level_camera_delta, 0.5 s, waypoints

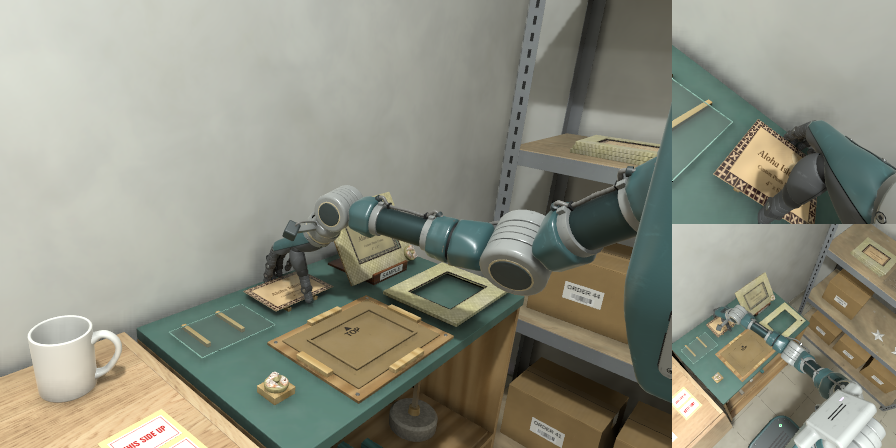R -73 474 936, -4 100 1, -75 -4 66, 96, tips 15 -14 122, 21 101 126, 4 101 125, -12 99 121, -27 92 108. Base. Camera 1273, 2 34 94, 100 -5 0

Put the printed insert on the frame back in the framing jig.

R505488494500500500489t500504501i500499500m500499500r500500500l499503498 B500500500
